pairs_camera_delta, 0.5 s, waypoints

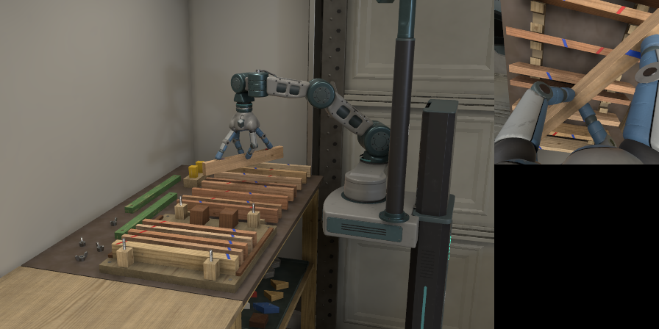R -8 -38 1977, 2 96 28, -62 -21 76, 14, tips 0 -16 156, 118 0 143, 0 17 157, -118 0 143. Base. Camera 679, -1 -96 -27

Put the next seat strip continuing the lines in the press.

position x=-40 y=+32 z=-117 rotation rx=-0.6 ry=-37.4 rz=-10.6 grip=-14 thumb thumb_x=+0 thumb_y=+24 thumb_z=-15 index index_x=-6 index_y=+0 index_z=+5 middle middle_x=+0 middle_y=-37 middle_z=-28 ring ring_x=+6 ring_y=+0 ring_z=+5 | base forward=+0 left=+0 turn_left=+0.0
